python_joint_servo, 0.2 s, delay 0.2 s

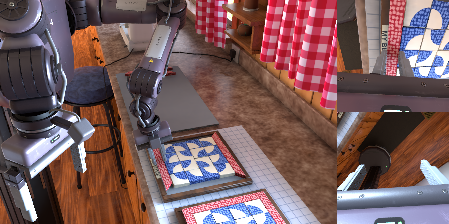R joints -22 140 24 102 -72 43 130, 468 -337 360, 0 0 -100, 0 -100 0, 110. L joints 89 27 -115 110 -72 -18 124, 409 118 58, 14 12 -98, 74 65 18, 22. Torso joints 906. Base. Camera 826 -625 762, -39 76 -53, 90 44 -2
right.servo_j([-0.377, 2.443, 0.427, 1.775, -1.249, 0.746, 2.264])
right.gripper.move(0.110)
left.servo_j([1.562, 0.478, -2.009, 1.918, -1.249, -0.310, 2.156])
left.gripper.move(0.022)
torso.move(0.906)
base.move(0.000, 0.000, 0.000)

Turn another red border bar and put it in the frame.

left.servo_j([1.563, 0.485, -2.010, 1.924, -1.249, -0.312, 2.154])
left.gripper.move(0.016)
